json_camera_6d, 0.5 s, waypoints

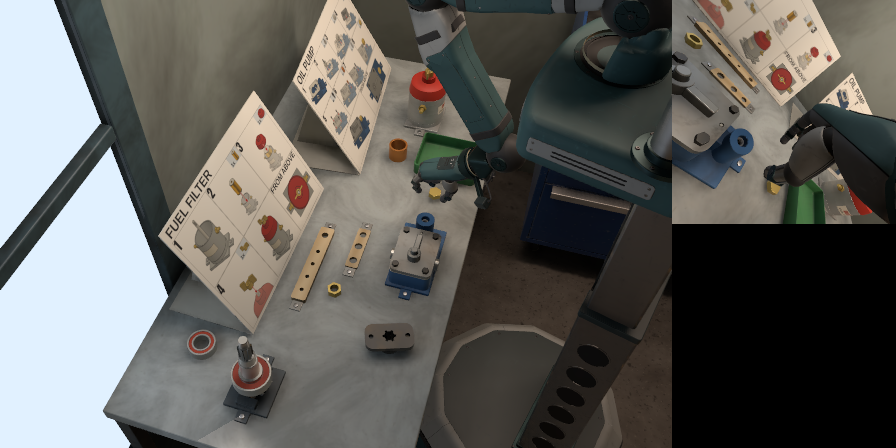R 208 -67 1487, -2 46 89, -92 -35 16, 26, tips 15 18 125, 15 75 125, 7 44 74. Camera 1207, -2 -64 -77
{"arm": {"position": [0.208, -0.067, 1.487], "rotation": [-0.383, 0.816, -0.433, -0.923, -0.350, 0.156], "gripper": 0.026, "thumb": [0.015, 0.018, 0.125], "index": [0.015, 0.075, 0.125], "middle": [0.007, 0.044, 0.074]}}

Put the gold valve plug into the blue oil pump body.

{"arm": {"position": [0.231, -0.104, 1.557], "rotation": [-0.241, 0.942, -0.234, -0.961, -0.198, 0.192], "gripper": 0.026, "thumb": [0.015, 0.019, 0.125], "index": [0.015, 0.075, 0.125], "middle": [0.007, 0.044, 0.074]}}
